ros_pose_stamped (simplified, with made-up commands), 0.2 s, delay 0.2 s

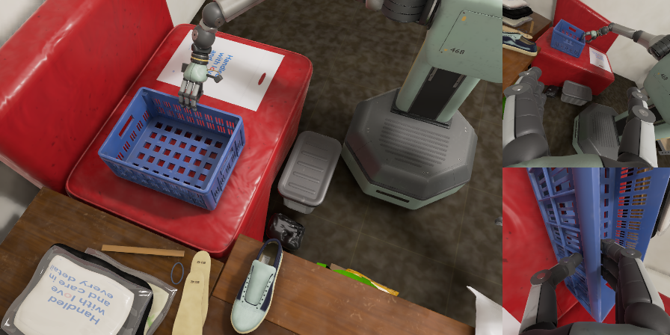R 411 -802 564, 68 0 -73, 73 0 68, 13, tips 0 -15 143, 23 14 147, 0 16 146, -23 16 147. L 504 137 796, -14 -95 -27, -93 3 38, 126, tips 0 76 145, 23 -74 147, 0 -74 147, -23 -74 147. Camera 1028 -256 1596, -40 -22 -89, -39 92 -5
right_pose: {position: {x: 0.4114, y: -0.8021, z: 0.5639}, orientation: {x: 0.660, y: 0.657, z: 0.257, w: 0.258}}
right_gripper: {position: 0.0130}
right_thumb: {thumb_x: 0.0000, thumb_y: -0.0151, thumb_z: 0.1431}
right_index: {index_x: 0.0230, index_y: 0.0141, index_z: 0.1470}
right_middle: {middle_x: 0.0000, middle_y: 0.0156, middle_z: 0.1463}
right_ring: {ring_x: -0.0230, ring_y: 0.0155, ring_z: 0.1469}
left_pose: {position: {x: 0.5037, y: 0.1371, z: 0.7960}, orientation: {x: 0.632, y: -0.485, z: 0.296, w: 0.527}}
left_gripper: {position: 0.1261}
left_thumb: {thumb_x: 0.0000, thumb_y: 0.0758, thumb_z: 0.1449}
left_index: {index_x: 0.0230, index_y: -0.0741, index_z: 0.1465}
left_middle: {middle_x: 0.0000, middle_y: -0.0741, middle_z: 0.1465}
left_ring: {ring_x: -0.0230, ring_y: -0.0741, ring_z: 0.1465}

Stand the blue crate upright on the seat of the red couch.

right_pose: {position: {x: 0.4098, y: -0.8017, z: 0.5804}, orientation: {x: 0.660, y: 0.656, z: 0.258, w: 0.260}}
right_gripper: {position: 0.0395}
right_thumb: {thumb_x: 0.0000, thumb_y: -0.0330, thumb_z: 0.1444}
right_index: {index_x: 0.0230, index_y: 0.0287, index_z: 0.1465}
right_middle: {middle_x: 0.0000, middle_y: 0.0284, middle_z: 0.1468}
right_ring: {ring_x: -0.0230, ring_y: 0.0288, ring_z: 0.1470}
left_pose: {position: {x: 0.5035, y: 0.1374, z: 0.7961}, orientation: {x: 0.631, y: -0.485, z: 0.297, w: 0.527}}
